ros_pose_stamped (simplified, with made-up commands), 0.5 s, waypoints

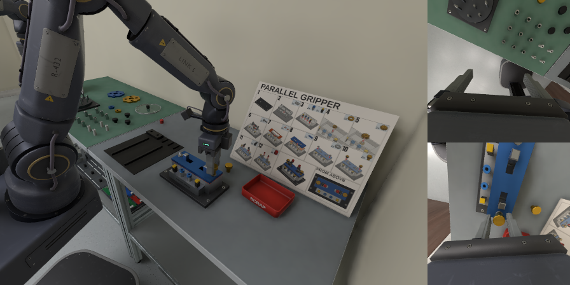R 302 -502 98, -1 0 -100, 100 -4 -1, 33. L 434 296 230, 0 0 -100, 0 -100 0, 110. Base. Camera -172 -666 494, 80 28 -53, 35 -94 4
right_pose: {position: {x: 0.3016, y: -0.5019, z: 0.0981}, orientation: {x: -0.720, y: -0.694, z: 0.001, w: 0.003}}
right_gripper: {position: 0.0325}
left_pose: {position: {x: 0.4342, y: 0.2962, z: 0.2301}, orientation: {x: -1.000, y: 0.000, z: 0.001, w: 0.000}}
left_gripper: {position: 0.1100}
base: {forward: 0.0000, left: 0.0000, turn_left: 0.000}

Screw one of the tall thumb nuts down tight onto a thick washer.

right_pose: {position: {x: 0.3015, y: -0.5025, z: 0.0983}, orientation: {x: -0.650, y: -0.760, z: 0.001, w: 0.004}}
right_gripper: {position: 0.0000}
left_pose: {position: {x: 0.4340, y: 0.2965, z: 0.2302}, orientation: {x: -1.000, y: 0.000, z: 0.001, w: 0.000}}
base: {forward: 0.0002, left: 0.0001, turn_left: 0.000}
